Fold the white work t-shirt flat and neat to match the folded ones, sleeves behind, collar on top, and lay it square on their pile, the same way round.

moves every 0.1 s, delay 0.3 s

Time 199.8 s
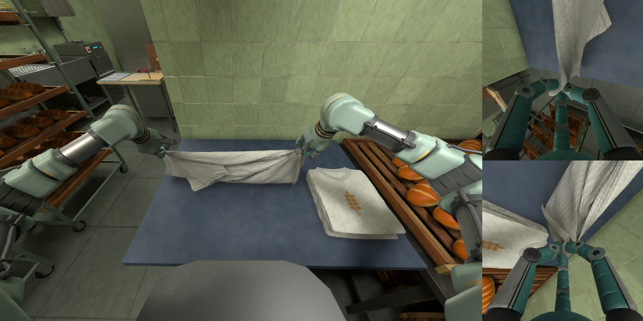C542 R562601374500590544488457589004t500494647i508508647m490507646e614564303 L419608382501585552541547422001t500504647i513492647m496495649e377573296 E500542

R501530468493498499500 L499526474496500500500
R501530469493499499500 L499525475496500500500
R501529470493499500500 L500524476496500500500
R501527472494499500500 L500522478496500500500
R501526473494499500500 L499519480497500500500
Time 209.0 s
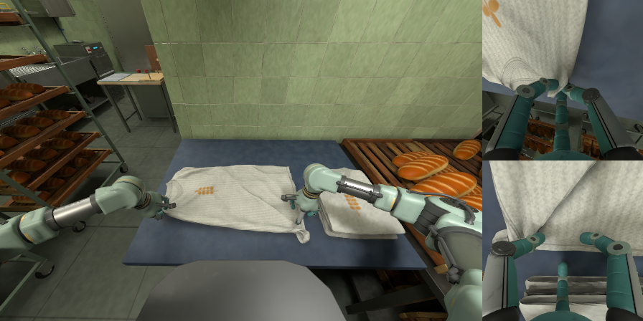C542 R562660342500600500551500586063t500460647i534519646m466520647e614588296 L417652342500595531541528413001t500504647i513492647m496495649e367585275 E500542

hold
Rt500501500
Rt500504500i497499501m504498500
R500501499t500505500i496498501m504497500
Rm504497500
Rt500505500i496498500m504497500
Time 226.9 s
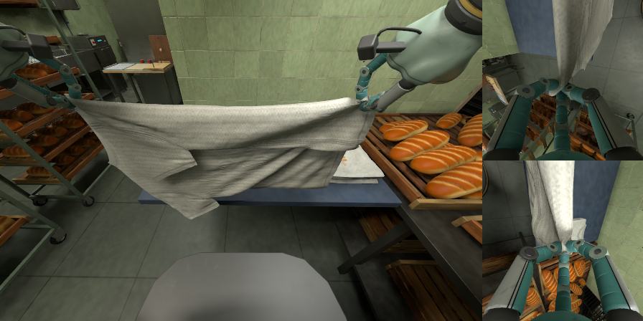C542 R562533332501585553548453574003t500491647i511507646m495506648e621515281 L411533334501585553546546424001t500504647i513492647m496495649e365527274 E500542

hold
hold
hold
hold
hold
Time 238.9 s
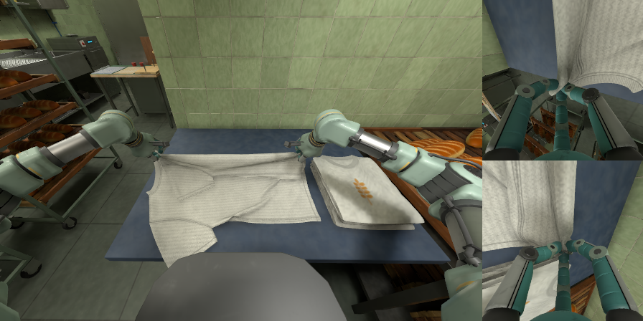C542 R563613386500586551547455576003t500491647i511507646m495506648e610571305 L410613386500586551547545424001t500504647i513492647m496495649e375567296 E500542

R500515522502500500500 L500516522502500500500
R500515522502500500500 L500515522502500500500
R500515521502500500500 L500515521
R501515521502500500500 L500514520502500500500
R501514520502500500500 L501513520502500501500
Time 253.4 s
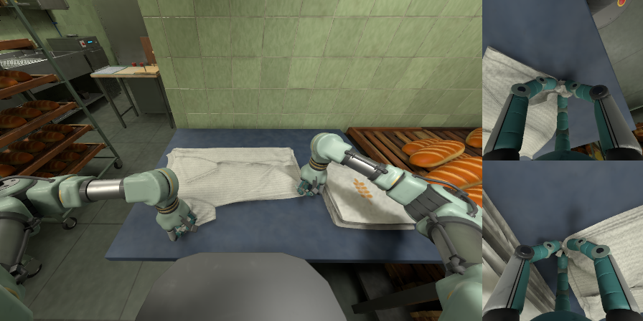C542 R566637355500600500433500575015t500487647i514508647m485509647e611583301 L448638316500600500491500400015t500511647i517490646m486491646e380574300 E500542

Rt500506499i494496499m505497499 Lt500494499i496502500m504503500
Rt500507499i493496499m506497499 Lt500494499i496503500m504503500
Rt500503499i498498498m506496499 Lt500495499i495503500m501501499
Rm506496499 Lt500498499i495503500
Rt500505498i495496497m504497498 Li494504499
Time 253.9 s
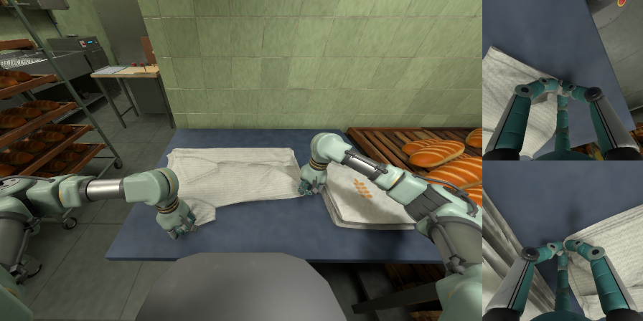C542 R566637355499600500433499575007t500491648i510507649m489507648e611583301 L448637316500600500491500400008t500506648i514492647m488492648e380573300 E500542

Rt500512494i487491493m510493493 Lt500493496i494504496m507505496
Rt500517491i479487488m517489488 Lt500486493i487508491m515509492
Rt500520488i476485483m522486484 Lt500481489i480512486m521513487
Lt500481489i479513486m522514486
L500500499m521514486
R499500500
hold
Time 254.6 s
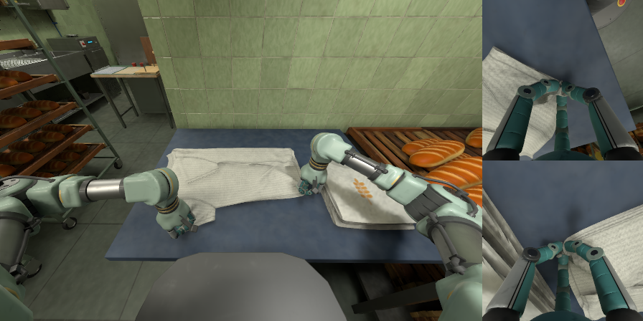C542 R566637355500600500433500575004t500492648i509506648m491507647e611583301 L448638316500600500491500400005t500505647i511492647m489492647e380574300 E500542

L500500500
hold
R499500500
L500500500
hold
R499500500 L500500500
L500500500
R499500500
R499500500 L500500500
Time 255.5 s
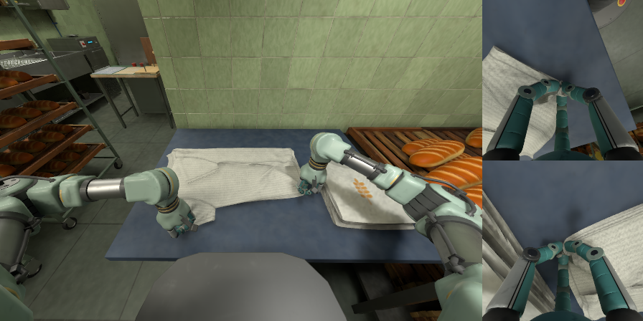C542 R566637356500600500434500575004t500492648i509506648m491507647e611583301 L448638317500600500491500400005t500505647i511492647m489492647e380574300 E500542

hold
R499500500 L501500501
hold
R498500500
L500500500
hold
R499500500 L500500500
L500500500
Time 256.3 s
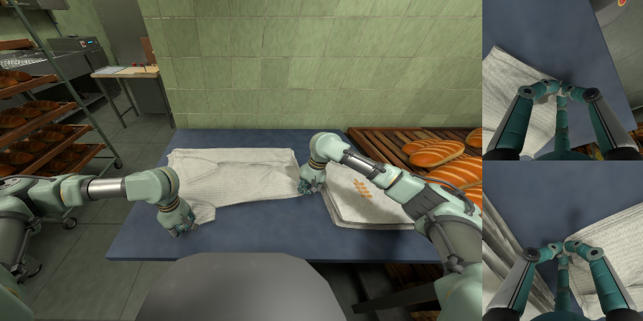C542 R565637356500600500434500575004t500492648i509506648m491507647e610583302 L448638317500600500491500400005t500505647i511492647m489492647e380574300 E500542

hold
R499500500 L500500500
hold
L500500500
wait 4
R499498499 L500498499
R500496498 L500496498
R500493498 L500494497
R501491497 L500492497
R501490497 L500491496
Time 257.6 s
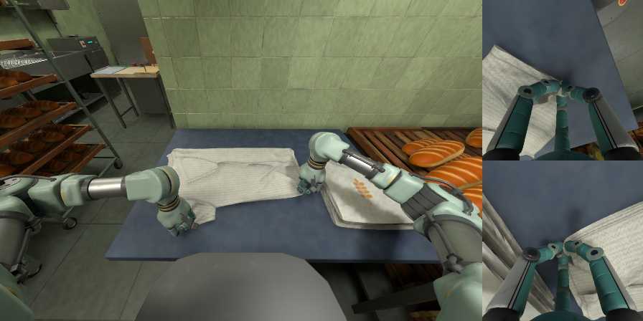C542 R565637357500600500434500575004t500492648i509506648m491507647e610583302 L448637318500600500491500400005t500505647i511492647m489492647e380573300 E500542

R501491497 L500491497
R501492497 L500492497
R501493498 L499494497
L499496498
hold
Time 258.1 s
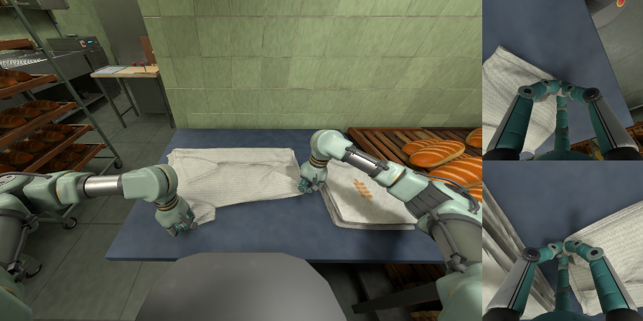C542 R565634356500600500433500575004t500492648i509506648m491507647e611580302 L448634316500600500491500400004t500505647i511492647m489492647e380571300 E500542

L500498499
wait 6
R499499499
hold
hold
hold
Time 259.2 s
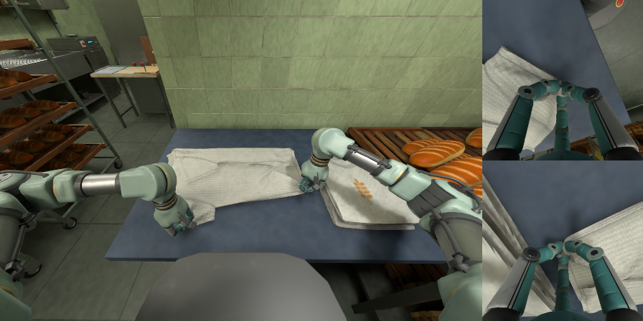C542 R566633355500600500433500575004t500492648i509506648m491507647e612580302 L448633316500600500491500400004t500505647i511492647m489492647e380570300 E500542

hold
R500498497 L500498497
R500498494 L500498495499500500500
R501498492 L500497493
R500498491 L500497492498500500500
R500498490 L500497490498500500500
R500498489 L500497490497500500500
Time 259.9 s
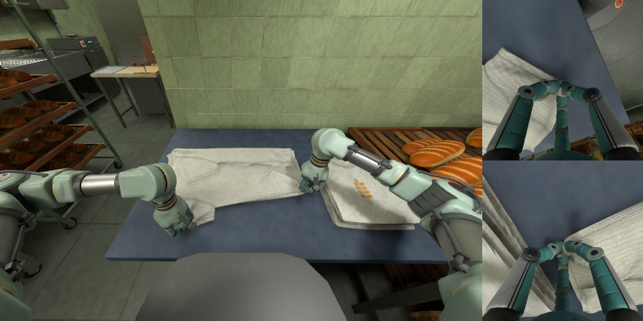C542 R566633354500600500433500575004t500492648i509506648m491507647e612579301 L448633315500600499491499400004t500505647i511492647m489492647e380570300 E500542

R500499488 L500497489
R500498487 L500496489497500500500
R500498487e503503496 L500496488
R500498487 L500496489497500500500
R500498487 L499496489497500500500
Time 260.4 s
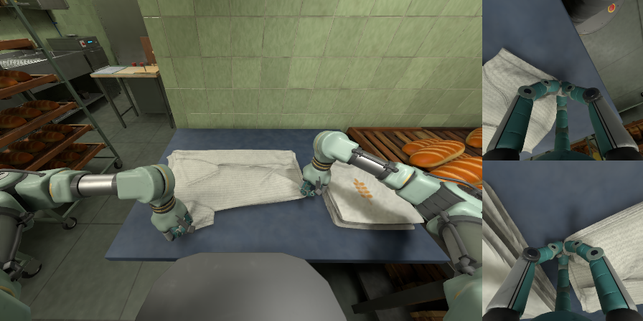C542 R565633350500600500434500575004t500492648i509506648m491507647e614579299 L448632311500600496491496400004t500505647i511492647m489492647e379569300 E500542

R500498487 L499496489497500500500
R500498487 L500496488498500500500
R500498487 L500497488498500500500
R500498488 L500497489497500500500
R500498489 L500497490497500500500
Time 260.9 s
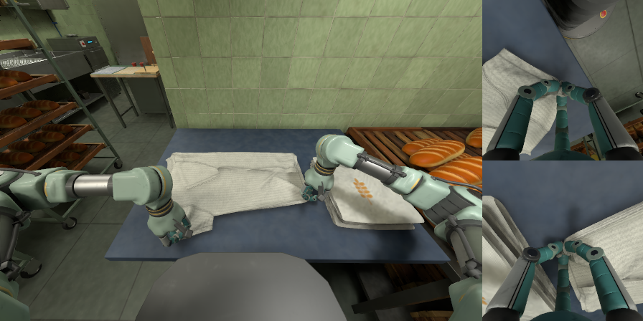C542 R565632344500600500433499575004t500492648i509506648m491507647e617579296 L448630306500600491491491401004t500505647i511492646m490492647e379567300 E500542

R500498490 L500496490
R500498490 L500497491498500500500
R500498491 L500497492
R500498492 L500497493498500500500
hold
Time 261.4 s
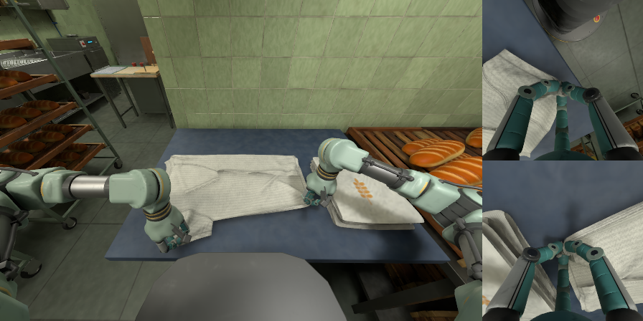C542 R565632339500600500433500575004t500492648i509506648m491507647e620578294 L448629301500599488491488401004t500505647i511492646m489492647e378566300 E500542

R500499497
hold
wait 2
R500497500 L500495501
R500495501 L500491503
R499493502 L500487505
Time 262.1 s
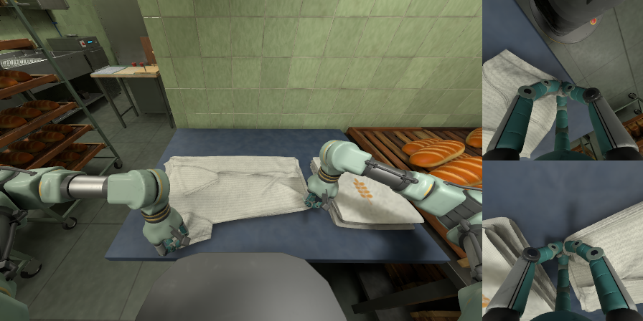C542 R565632337500600500433500575004t500492648i509506648m491507647e620578293 L448629300500599486491486401004t500505647i511492646m489492647e378566300 E500542

R499493501 L500486506
R500493502499500500500 L500485507e501493502
R500493502 L500485508
R500493503499500500500 L499485509
R500493502499500500500 L499484510
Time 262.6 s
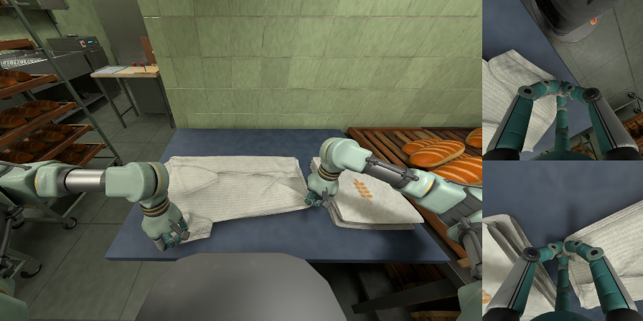C542 R565630338500600500433500575004t500492648i509506648m491507647e620577294 L448625302500599486491486401004t500505647i511492646m489492647e379563300 E500542

R500493503 L500484511
R500493503498500499500 L500484512
R500493504 L500484513
R500492504498500500500 L499483514
R499492504497500500500 L499483516501500500500
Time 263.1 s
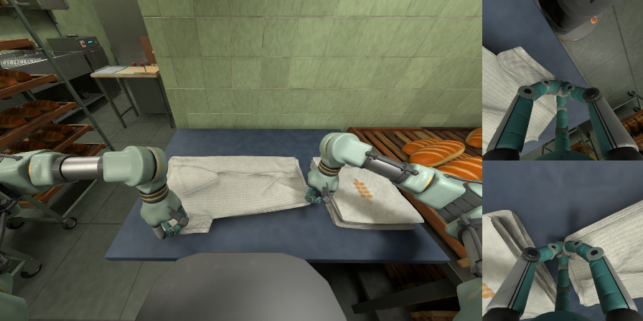C542 R565627340500600498433502575004t500492648i509506647m491507647e619575296 L448617307500599486491486401004t500505647i511492646m489492647e379557301 E500542

R500492505497500500500 L499483518
R500493506496500500500 L500483520
R500493507496500500500 L500483521501500500500
R500493507496500500500 L499483522
R500494507496500500500 L499484523
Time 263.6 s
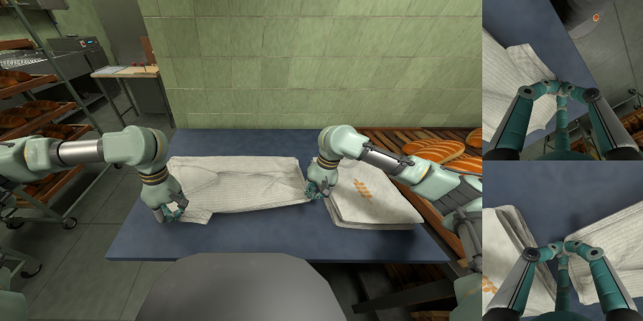C542 R565624342500600493433505574004t500492648i509506647m491507647e617572299 L448610316500599486491486401004t500505647i511492646m489492647e381552303 E500542

R500495506495500500500 L499486523501500500500e508497507
R500496507495500500500 L499489524
R499497507495500500500 L499490525501500500500
R499497508496500500500 L499490526
R500497507495500500500 L499491526502500500500
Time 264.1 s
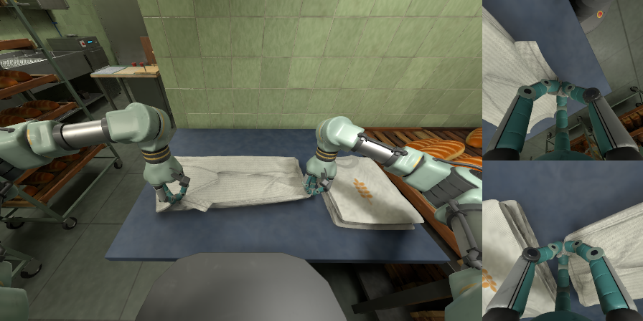C542 R566622345500599486433510574004t500492648i509506647m491507647e614570302 L447604326500599487491487401004t500505647i511492646m489492647e383548304 E500542

R500497507495500500500 L499492526
R500498507495500500500 L498493526
R499498508495500500500 L498495527501500500500
R499499508495500500500 L498498527
R499500507495500500500 L499501527502500500500
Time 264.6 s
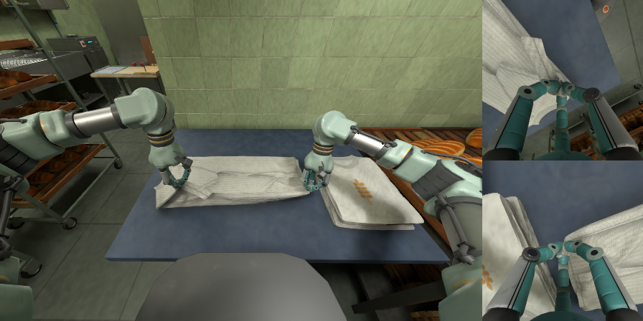C542 R565622349500597477433517573004t500492648i509506647m491507647e609568307 L447600340500599489491489401004t500505647i511492646m489492647e388547308 E500542

R499501507495500500500 L499504527e514511511
R500502507495500499500 L499506527502500500500
R500503506495500499500 L499508526502500500500
R499504506495500500500 L499508526503500500500
R499504505496500500500 L499510524
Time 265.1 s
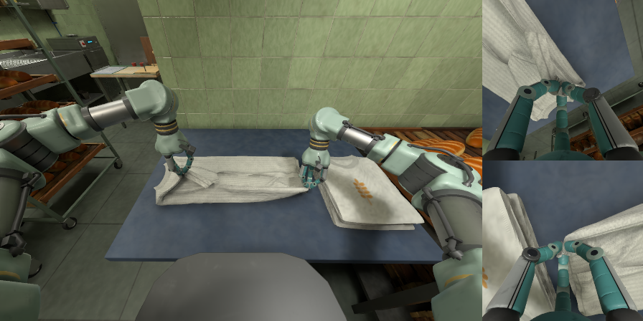C542 R565622353499595470433522571003t500492648i509506647m491507647e604567310 L446601351500600490491490401004t500505647i511492646m489492647e392548311 E500542

R499504504496500500500 L499511523502500500500
R500504504496500500500 L499512522502500500500
R500505504496500500500 L499513522
R499505503496500500500 L499515521502500500500
R499506502496500500500 L499517520502500500500
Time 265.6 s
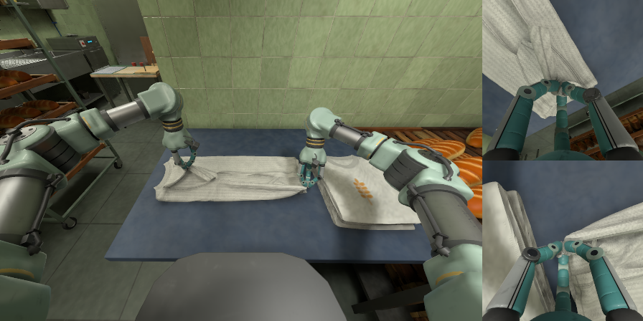C542 R565625356500592462433528569003t500492648i509506647m491507647e597567315 L446607365500600493491493401004t500505647i511492646m489492647e399554316 E500542

R499505502497500500500 L499517519
R500505502498500500500 L499517517502500500500
R500505501498500500500 L499517515502500500500
R500505501498500499500 L499517514503500500500
R500504500498500499500 L500516513
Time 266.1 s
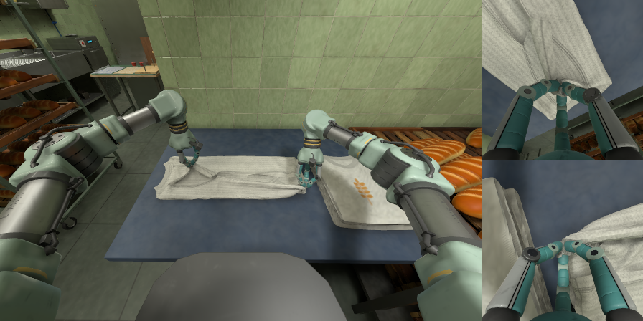C542 R565627357499590457433532567003t500492648i509506647m491507647e593568317 L446614374500600495491495401004t500505647i511492646m490492647e404559318 E500542

R499504500 L500515511
R500504500499500500500 L500514510502500500500
R500504499499500500500 L499514509
R500503499499500500500 L500514508
R500503499499500500500 L499514507
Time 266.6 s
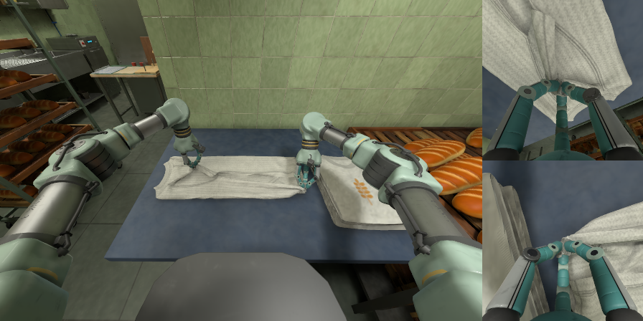C542 R565630358500589454434535566003t500492648i509506647m491507647e588570319 L445623381500600497491497400004t500505647i511492646m489492647e410565321 E500542

R500503499 L500514506502500500500
R500503499499500500500 L500513505
R500502499 L500512504
R500501499 L499510503
L500506502
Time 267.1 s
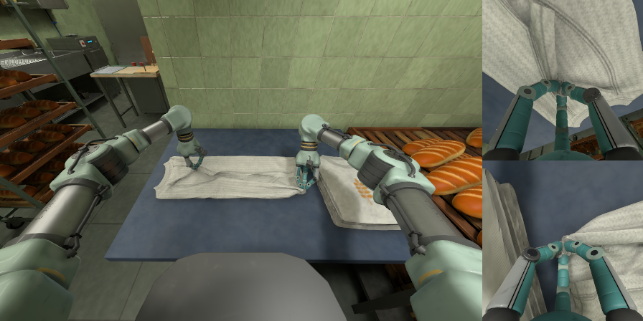C542 R565633358500588452434536566003t500492648i509506647m491507647e586572319 L445630385500600499491499400004t500505647i511492646m489492647e414570321 E500542

R499500498 L500502500
hold
hold
R500498498
hold
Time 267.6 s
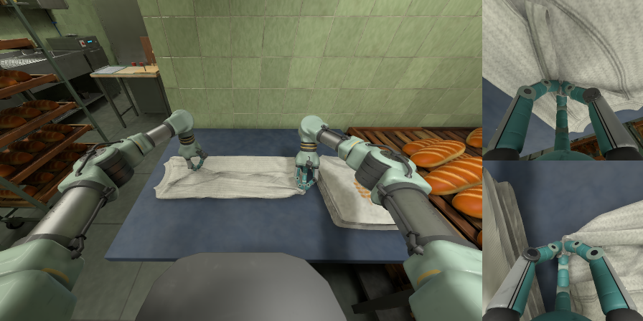C542 R565634359500588452434536566003t500492648i509506647m491507647e585572319 L445633387500600500491500400004t500505647i511492646m489492647e416571322 E500542

hold
L500498498
R500498498
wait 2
R500498498t500515491i481488487m517489488 L500498499t500486491i484511489m517512489
R500497499t500497497i498498495m501498495 L500497500t500505497i499502496m502503496
R500496499t500479499i518509499m482509499 L500496500t500527500i517492500m483492500
R500496499t500474500i525514500m475513500 L500496500t500531500i523487501m477488501
R500496499501500500500t500471500i527515501m474514501 L500496500t500529500i524486501m475486501
R500496499t500484500i515509501m485508501 L500496501t500514499i513492500m486492500
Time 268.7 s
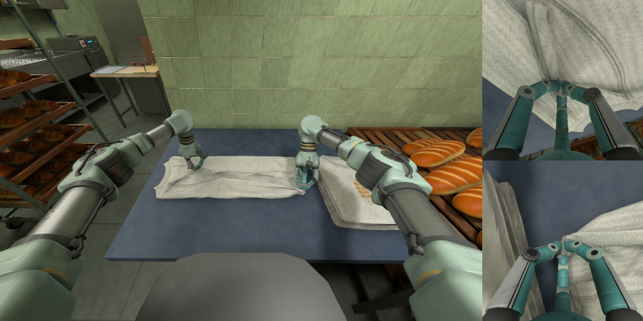C542 R565633359500588452434536566004t500491647i509506647m491506647e585572319 L445633387500600500491500400005t500506647i511493646m489493646e416571322 E500542

R500495500i506503500m494503500 L500496501i505497500m495497500
R500495500501500500500t500499500m499501500 L500496501t500501500
L500496501
R499496499502500500500i499500500 L500496501
R500496500 L500496501
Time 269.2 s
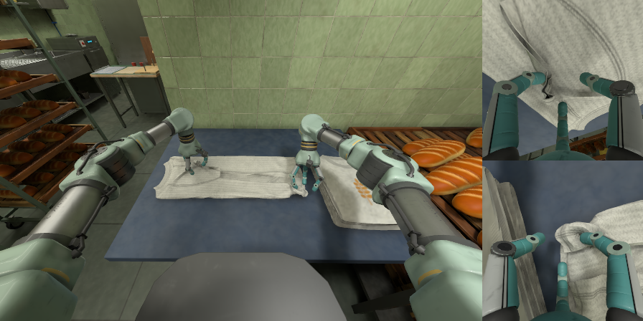C542 R565632359500588452434535566063t500460647i534520647m466519647e586571319 L445632388500600500491500400063t500539646i534480646m466480646e417571322 E500542

R500495500502500500500 L500496501
L500496501
R500496499502500500500
R500496499 L500497500
R500496499 L500497500
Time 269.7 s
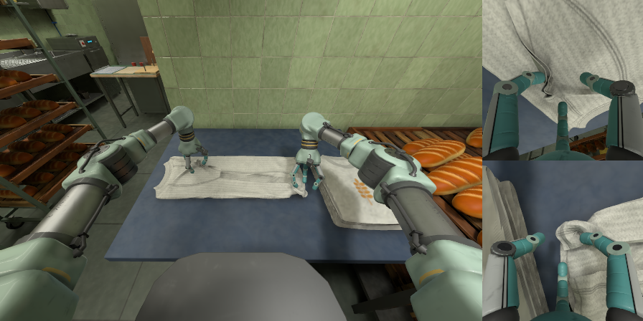C542 R565631360500589454434534567063t500461647i534520647m466520646e586570319 L445631389500600500491500400063t500539646i534480647m466480647e419570323 E500542

R499494499501500500500 L500495499
R499492499502501500500 L500494499
R499490499503502499500 L500492498
R499489498503502499500e501500500 L500492498500501500500
R499488498503503499500e501498501 L499491498500503500500
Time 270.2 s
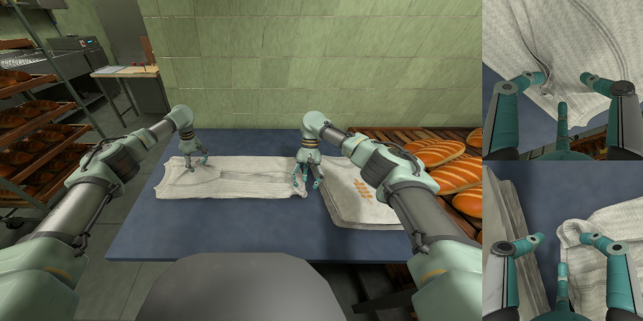C542 R565630360500590456434533567063t500461647i534520647m466520646e588570319 L445630390500600500490500400063t500539646i534480647m466480647e420569323 E500542

R499487498502504499500 L499491499500503500500
R498487499503505498500 L500491499500504500500
R497486498503505497500 L501491499500504500500
R497486498504506497500 L500490498501505500500
R496485498504507497500 L500489498501506500500
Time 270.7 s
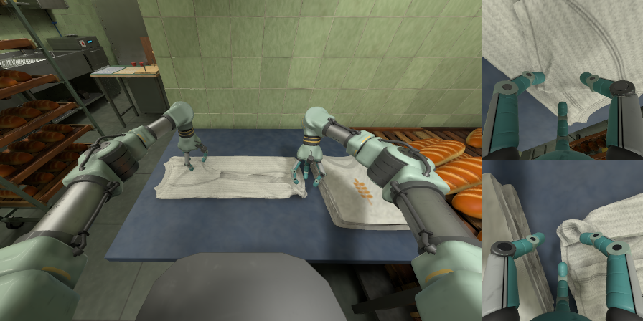C542 R565626360499592460437531571063t500461647i534520647m466520646e591568318 L445627390500600500488500401063t500539646i534480647m466480647e420568324 E500542

R495485498504508497500 L499489498500507500500
R492484498504509497500 L500489499500507500500
R487483497505512496500 L500489499500509500500
R480482495506514496500 L500489499501511500500
R472481494506516495500 L499488498501514500500
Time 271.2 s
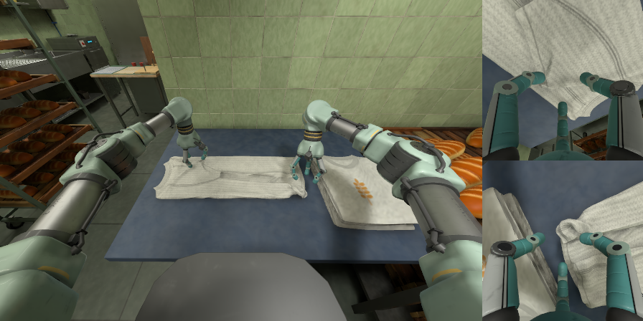C542 R563619360500594466447529580063t500461647i534520647m466520646e594562317 L445623390500600500478500402063t500539646i534480647m466480647e420565324 E500542

R466481493506518495500 L499488498501515500500
R462482492506519495500 L499488498501517500500
R460484492506520496500e487488506 L499489499501517500500
R459488492506520496500e482490508 L499490499501517501500
R457490492506519497500e478491510 L499490498501516501500
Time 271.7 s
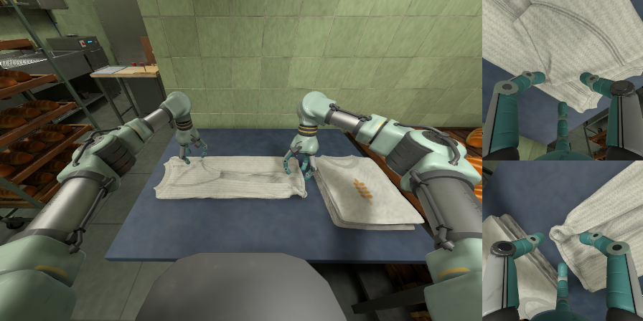C542 R553612359500597474468525591063t500461647i534520647m466520646e594556317 L445619391500600501462501408063t500539646i534480647m466480647e419564324 E500542

R456494492505518497500e475491510 L500492498501515501500
R453491492505518497500e472488510 L500488499501515500500
R450494491505518497500e467491511 L500491498501515500500
R449495491505518498500 L500492498501516500500
R448496491505518499500 L499492498502515501500
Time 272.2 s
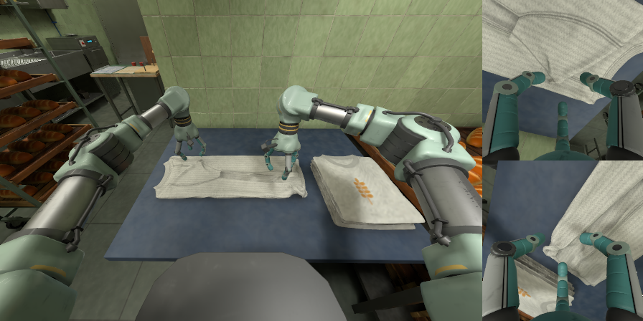C542 R532606356500599484502516599062t500461647i534520647m466520646e585548321 L445614391500600503437502423063t500539646i534480647m466480647e419562324 E500542

R449496492505518499500 L500492498502515501500
R451497492504517499500 L500493498502514501500
R454498492504517499500 L500493498501514500500
R456498492503516499500 L500494498501514501500
R458498493503516499500 L500493498501513501500
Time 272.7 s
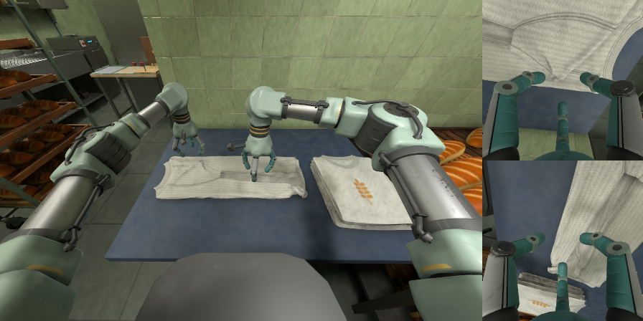C542 R508605353500600492531508595062t500461647i534520647m466520646e568543325 L445611391500600505420503441063t500539646i534480647m466480647e417562323 E500542

R460499493503515500500e464499501 L500493498501513501500
R463499493503515500500 L499494498501512501500
R465500493503514500500 L500494497500512501500
R467500494502514500500 L500495497500511501500
R468501494502513500500 L500495497500510501500
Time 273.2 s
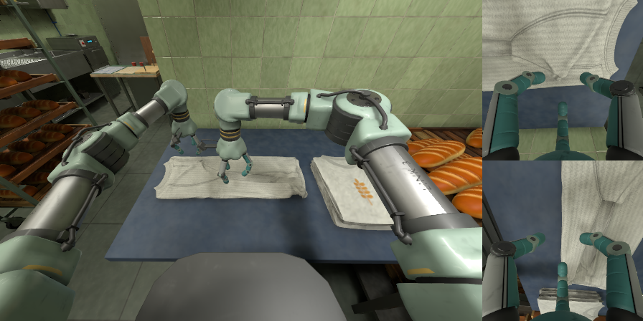C542 R490605351500600496552503585062t500461647i534520647m466520646e554539326 L445609391500600506410502457063t500539646i534480647m466480647e417561323 E500542

R470500494502512500500 L500495498501510500500
R473500495502511501500 L500495498501509500500
R477500495501510501500 L500496498500508501500
R485500496501507501500 L500497497500505501500
hold
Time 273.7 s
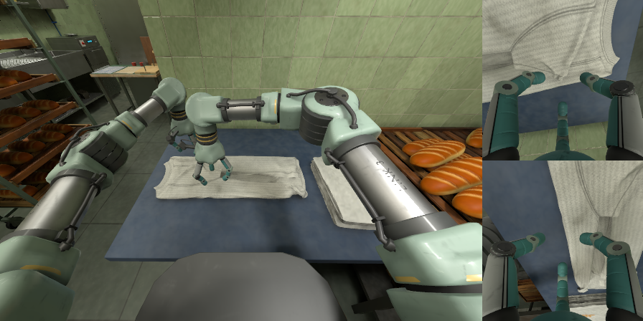C542 R472606348501600499571500571062t500461647i534520647m466520646e537537324 L444607391500600507403502476063t500539646i534480647m466480647e416561323 E500542

hold
hold
hold
hold
R502499499 L501498498
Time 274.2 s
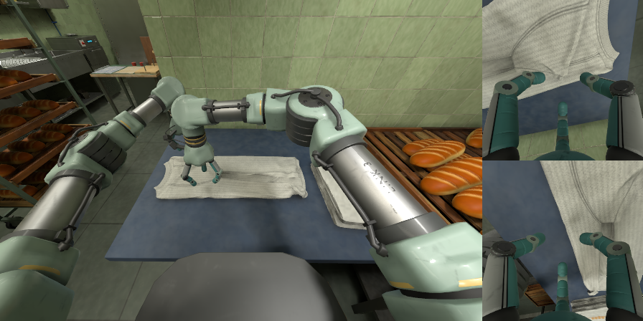C542 R467606348500600500576500565062t500461647i534520647m466520646e533537323 L444607391500600507402501482063t500539646i534480647m466480647e416561323 E500542

R502499500 L502498498
hold
hold
hold
hold
B501498496
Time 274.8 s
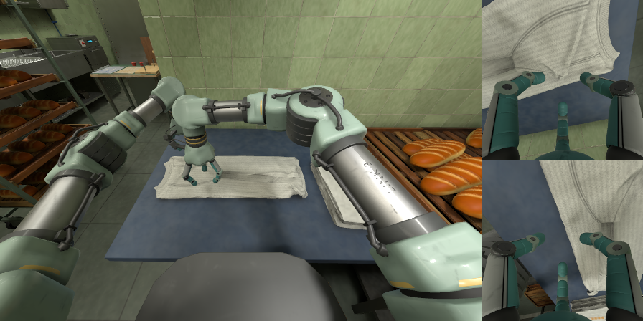C542 R467606348500600500576500565062t500461647i534520647m466520646e533537323 L444607391500600507402501481063t500539646i534480647m466480647e416561323 E500542

B502492485
B504483470
B505474455
B507466442
B508461433
B508459428
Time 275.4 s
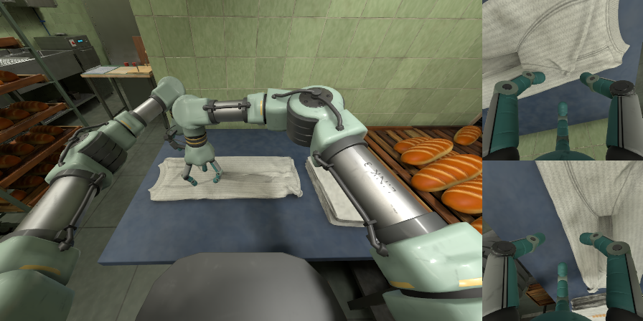C542 R468606348500600500576499565062t500461647i534520647m466520646e536538324 L445607391501600507402502481063t500539646i534480647m466480647e419561324 E500542

B507459428
B507461432
L498497496 B507465439
B506472449
B504479462
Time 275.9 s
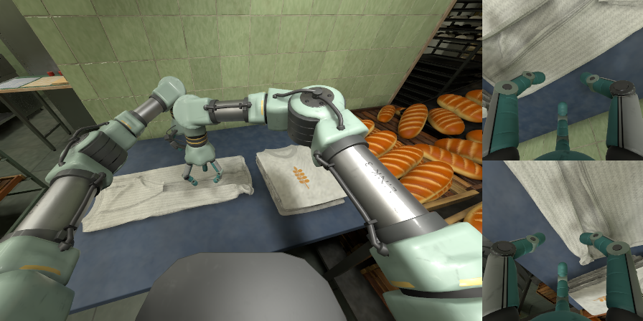C543 R467606348499600500576500565062t500461647i534520647m466520646e537537322 L444607390500600507402501482063t500539646i534480647m466480647e419561325 E500542

B502488479
hold
hold
hold
hold
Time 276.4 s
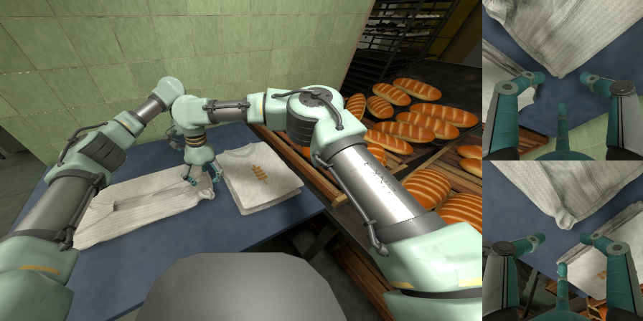C543 R466606348499600500576501565062t500461647i534520647m466520646e531537323 L443606390499600507402500481063t500539646i534480647m466480647e414561322 E500542

R504499500500500500500
hold
hold
hold
hold
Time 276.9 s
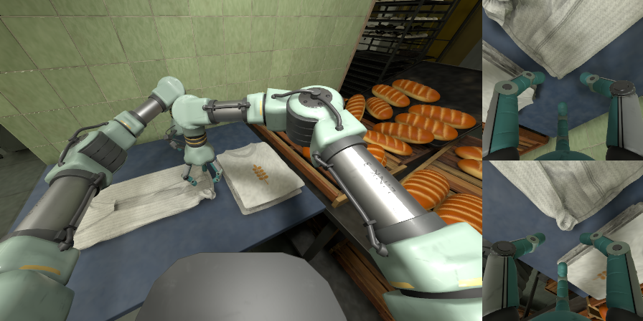C542 R467606348500600500576500565062t500461647i534520647m466520646e534538323 L444607391500600507402501481063t500539646i534480647m466480647e417561323 E500542

hold
hold
R502501500 L503501500
R501504501500499500500 L503503501500501500500
R500506502 L504506502
